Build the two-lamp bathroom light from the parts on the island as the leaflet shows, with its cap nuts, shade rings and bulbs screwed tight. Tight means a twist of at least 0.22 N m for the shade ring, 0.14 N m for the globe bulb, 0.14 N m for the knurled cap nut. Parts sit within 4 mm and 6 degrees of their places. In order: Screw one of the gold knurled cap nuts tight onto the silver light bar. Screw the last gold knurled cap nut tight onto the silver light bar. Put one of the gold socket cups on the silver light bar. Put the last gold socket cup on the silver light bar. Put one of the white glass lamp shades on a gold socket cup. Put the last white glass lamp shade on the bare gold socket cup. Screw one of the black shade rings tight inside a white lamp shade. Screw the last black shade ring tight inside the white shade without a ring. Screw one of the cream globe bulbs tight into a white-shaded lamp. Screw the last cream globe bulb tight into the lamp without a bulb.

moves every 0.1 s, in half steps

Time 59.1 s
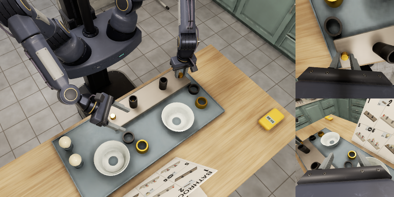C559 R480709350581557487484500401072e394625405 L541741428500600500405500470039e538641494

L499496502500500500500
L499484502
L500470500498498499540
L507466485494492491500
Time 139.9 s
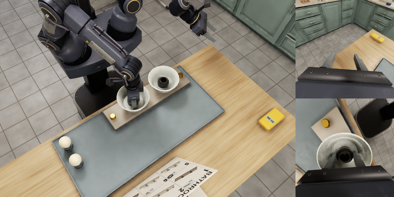C559 R484733386500600500495500600050e427627413 L580705460580559488485500401060e538648542

R495502501500616500500
R495502501500616500500
R495502501500616500500
R496502502502616501500e530500539
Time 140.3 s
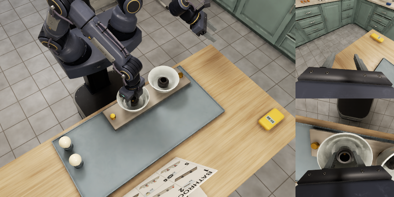C559 R484733386500600500571500570050e431626419 L580705460580559488485500401060e538648542

R496502502502616501500
R496502502500614500500
R496502502500616500500
R496502502500616500500
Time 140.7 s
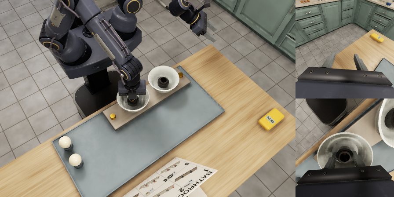C559 R484733386500600500600500495050e437627427 L580705460580559488485500401060e538648542

R496502502500618500500
R496502502500616500500
R498502503500614500500
R498502503500614500500
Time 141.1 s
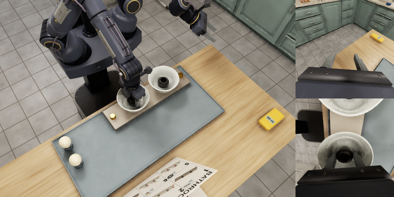C559 R484733386500600500562500422050e443628435 L580705460580559488485500401060e538648542

R498502503500614500500e536520541
R498502503500614500500
R499502502500614500500
R499502502500614500500
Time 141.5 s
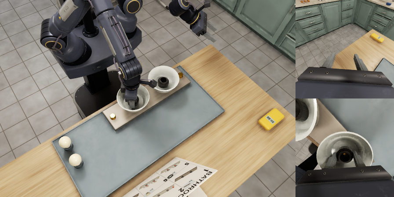C559 R484734386500600500484500401050e450632443 L580705460580559488485500401060e538648542

R499502502500612500500
R497502501500610500500
R497502501498600499514e531532533
R497502501500566500509
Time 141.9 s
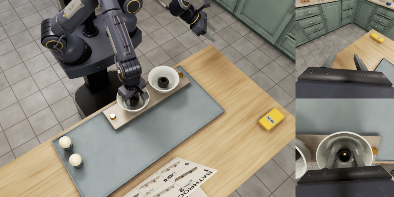C559 R484734386500600500422500438050e456638450 L580705460580559488485500401060e538648542

R497500501500526500500
hold
R497500501500494500500
R497500501500464500500
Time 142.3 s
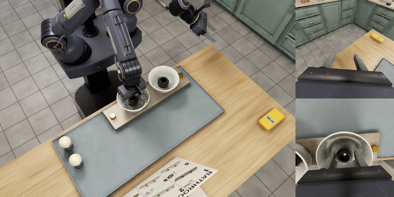C559 R484734386500600500421500439059e457639451 L580705460580559488485500401060e538648541

R497500501500432500500
R497498501500406500500
R497498501500390500500
R498498499501386498500
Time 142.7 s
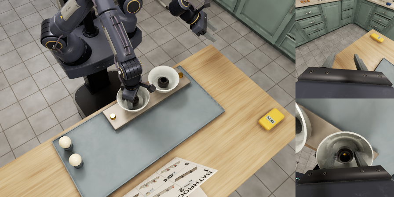C559 R484734386500600500478500402059e452634446 L580705460580559488485500401060e538648542

R497498501501386498500
R497498501500384500500
R497498501500386500500e475484468
R497498501500386500500
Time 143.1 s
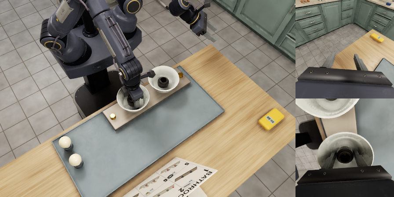C559 R484734386500600500550500413059e446630438 L580705460580559488485500401060e538648542

R497498501500388500500
R497500501501386498500
R497498501501384498500
R497498501500386500500
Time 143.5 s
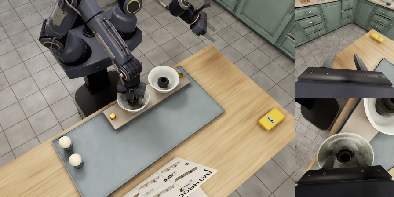C559 R484734386500600500599500488059e439627430 L580705460580559488485500401060e538648542

R497498501500386500500
R497500501500384500500
R497500501500384500500
R497498501500386500500
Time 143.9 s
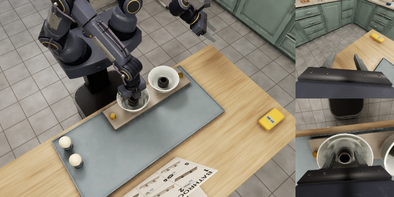C559 R484734386500600500576500565059e433626422 L580705460580559488485500401060e538648542

R497498501500386500500
R497498501500384500500
R497500501500386500500e483506471
R497500501500384500500
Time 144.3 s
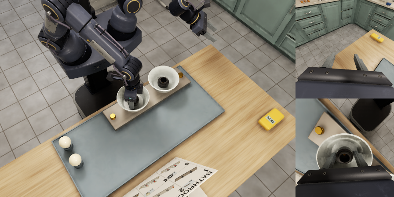C559 R484734386500600500502500600059e429627415 L580705460580559488485500401060e538648542

R497500501500386500500
R497498501500384500500
R498498499500386500500
R497498501500388500500
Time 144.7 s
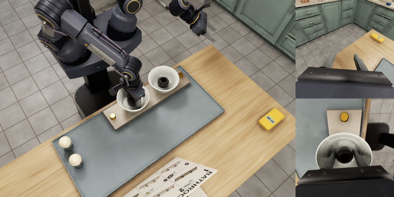C559 R484734386500600500435500576059e424629408 L580705460580559488485500401060e538648542

R497498501500386500500
R497500501500386500500
R497500501500386500500
R497500501500384500500e487512476
